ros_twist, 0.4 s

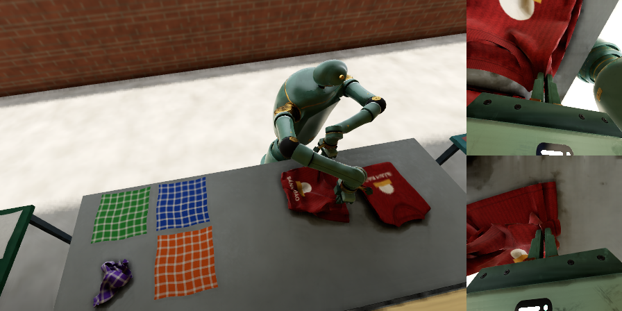R 583 -305 937, 0 -1 -100, 77 -63 1, 5. L 369 -177 939, 0 0 -100, -93 36 0, 5. Base. Camera 736 -982 1955, -53 33 -78, 57 82 -4

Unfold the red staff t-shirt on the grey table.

right_twist: {linear: {x: 0.000, y: 0.000, z: 0.000}, angular: {x: 0.00, y: 0.00, z: 0.00}}
right_gripper: {position: 0.007}
left_twist: {linear: {x: 0.000, y: 0.000, z: 0.000}, angular: {x: 0.00, y: 0.00, z: 0.00}}
left_gripper: {position: 0.007}
cmd_vel: {linear: {x: -0.052, y: -0.095}, angular: {z: 0.000}}
